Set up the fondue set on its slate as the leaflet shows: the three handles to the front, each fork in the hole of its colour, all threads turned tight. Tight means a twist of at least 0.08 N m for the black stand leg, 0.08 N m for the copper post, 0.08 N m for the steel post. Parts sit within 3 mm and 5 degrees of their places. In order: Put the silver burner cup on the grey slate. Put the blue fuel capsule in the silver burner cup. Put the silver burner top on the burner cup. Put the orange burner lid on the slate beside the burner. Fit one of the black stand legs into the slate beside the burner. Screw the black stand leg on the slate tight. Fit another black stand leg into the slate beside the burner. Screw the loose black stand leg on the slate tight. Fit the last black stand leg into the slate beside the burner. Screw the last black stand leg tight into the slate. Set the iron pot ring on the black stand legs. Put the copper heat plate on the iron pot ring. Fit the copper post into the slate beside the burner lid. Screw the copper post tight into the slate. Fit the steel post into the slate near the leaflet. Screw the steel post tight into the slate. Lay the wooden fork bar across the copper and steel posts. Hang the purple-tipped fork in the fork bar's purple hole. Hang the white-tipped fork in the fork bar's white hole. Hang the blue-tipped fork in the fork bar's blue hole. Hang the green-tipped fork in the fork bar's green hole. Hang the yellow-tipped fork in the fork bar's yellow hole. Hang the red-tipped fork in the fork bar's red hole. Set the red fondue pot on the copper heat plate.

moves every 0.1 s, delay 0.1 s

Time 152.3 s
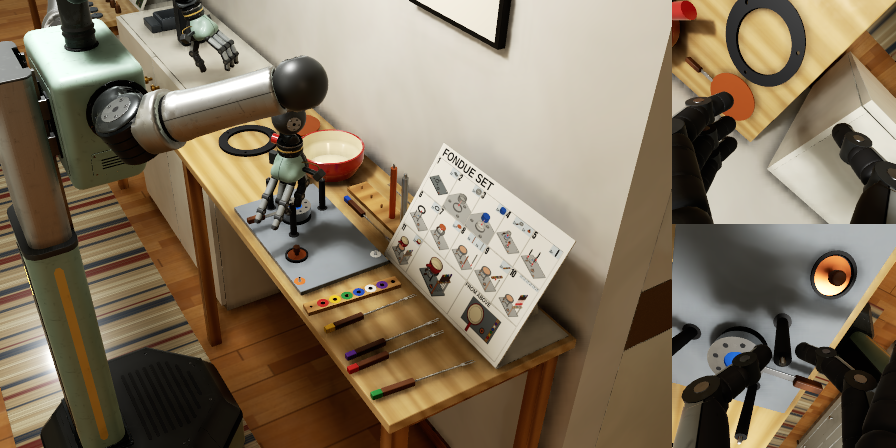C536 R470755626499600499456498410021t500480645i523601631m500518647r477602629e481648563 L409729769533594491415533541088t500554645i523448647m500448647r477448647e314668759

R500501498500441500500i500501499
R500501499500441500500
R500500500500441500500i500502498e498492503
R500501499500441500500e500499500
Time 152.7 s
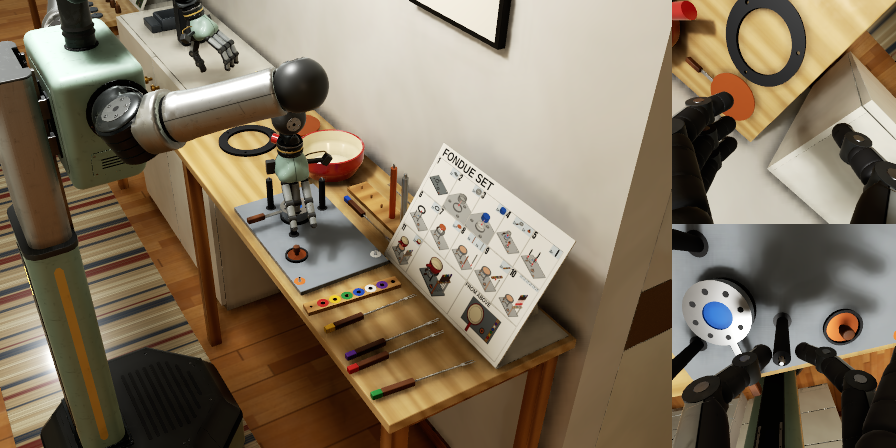C536 R470755626499600499542499409021t500480645i523601631m500518647r477602629e481648563 L409729769533594491415533541088t500554645i523448647m500448647r477448647e314668759

R499501499500444500500
R500501499501455501500
R500501498500469501500i500503497
R500501498500483500500
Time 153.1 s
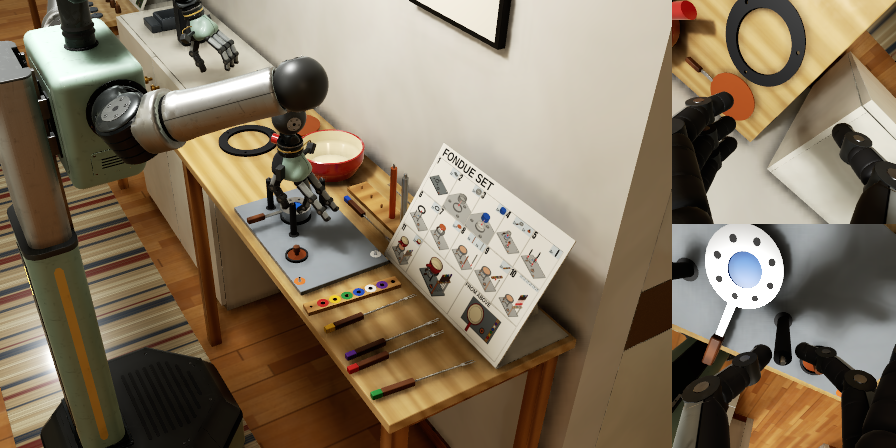C536 R470755626499600499592501461021t500480645i523601631m500518647r477602629e481648563 L409729769533594491415533541088t500554645i523448647m500448647r477448647e314668759

hold
hold
R499500499t500502500i500502498m500498500
R499500500501500500500t500505500m500495500
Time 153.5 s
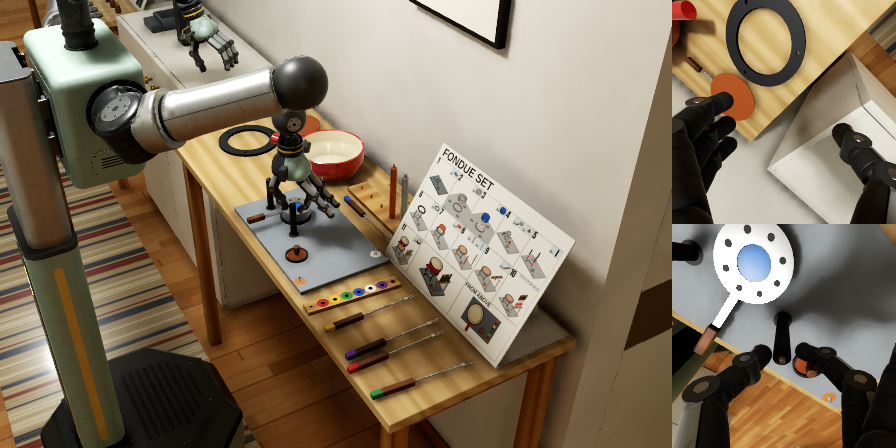C536 R470755626499600499595500470021t500480645i523601631m500518647r477602629e481648563 L409729769533594491415533541088t500554645i523448647m500448647r477448647e314668759

hold
R499501499500502500500t500502500m500499500
R499501498500511500500t500505498i500502498m500492497r500499501
R500501498500523500500t500511495i500499501m500483492r500494505
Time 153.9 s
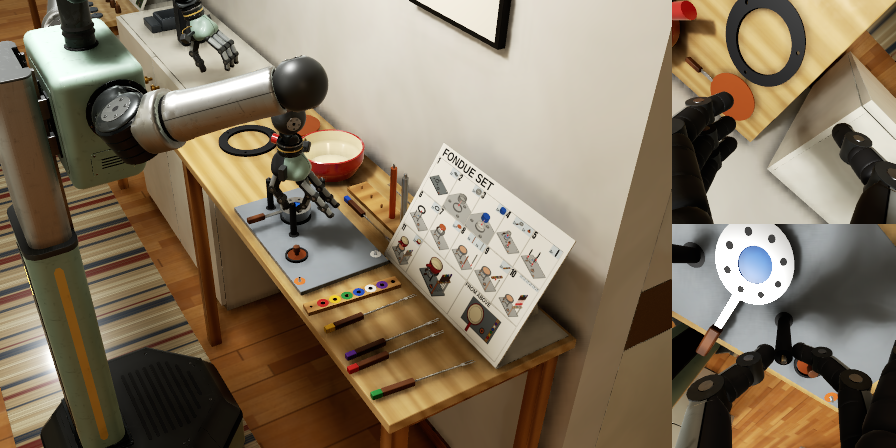C536 R470755626499600499594501467014t500483645i523600632m500515647r477602629e481648563 L409729769533594491415533541088t500554645i523448647m500448647r477448647e314668759

R500501498500539500500t500515493i500496504m500476488
R499500499500552500500i500493505r500494505
R499500499500558499500t500515493i500493505m500478489r500494505e501504498
R499500498500558499500i500493505r500494505
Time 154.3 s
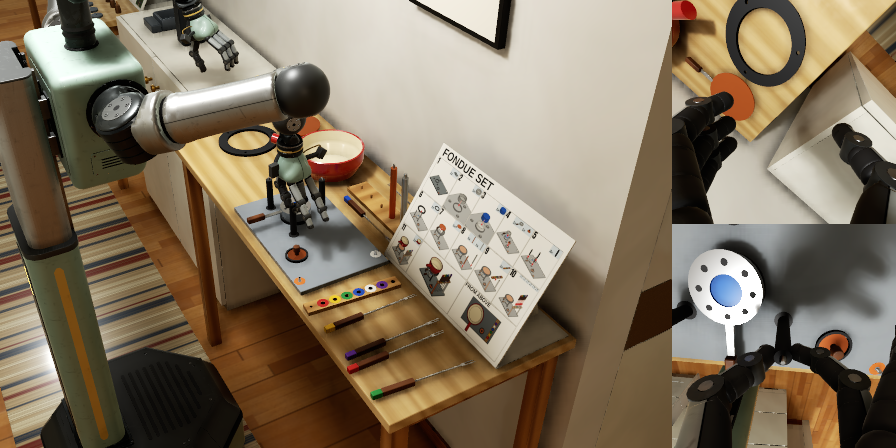C536 R470755626499600499556500417010t500484644i523594636m500512645r477596634e481650562 L409729769533594491415533541088t500554645i523448647m500448647r477448647e314668759

R499500499500558500500i500493504m500477489r500493505
R499500499500559500500t500516493i500493504e501502499
R499500498500558500500i500494503
R499500498500559500500t500515494i500493503m500478489r500497502
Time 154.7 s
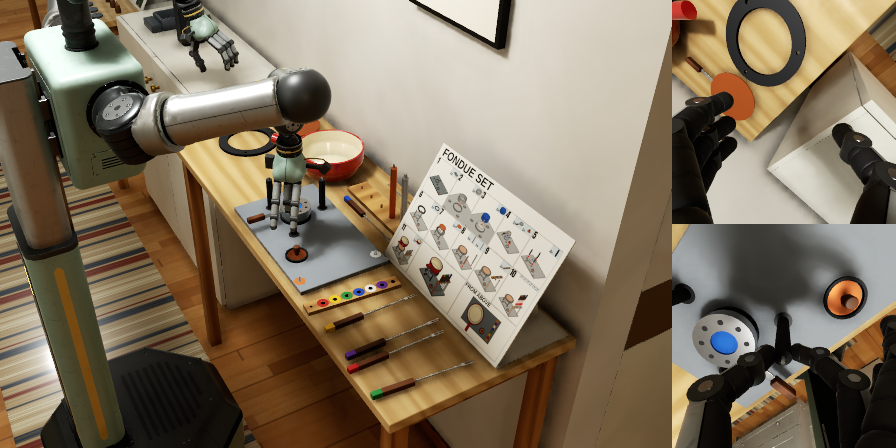C536 R470755626499600499484499401010t500484644i523587641m500512646r477590639e482653561 L409729769533594491415533541088t500554645i523448647m500448647r477448647e314668759

R499500499500559500500i500493503r500496502e501503498
R499500499500560500500
R499500499500558500500t500515494i500496502m500480490
R500500499500559500500t500514494r500497502e501503499
